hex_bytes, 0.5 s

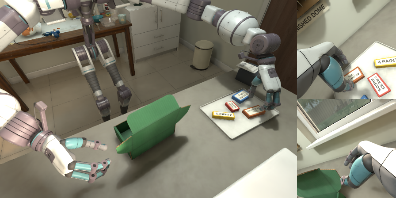R -165 473 246, 81 51 29, 34 -1 -94, 37, tips 21 29 153, 30 87 154, 6 86 155. L 482 551 540, 0 100 0, -23 0 97, 62, tips 21 -17 153, 29 -99 154, 6 -100 155. Base. Camera 1420, -3 69 72, 100 5 0

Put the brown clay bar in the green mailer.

800800800800800800B088008008008008008008008008007D07DA8008007ED727794800800800800800800800800800800800800
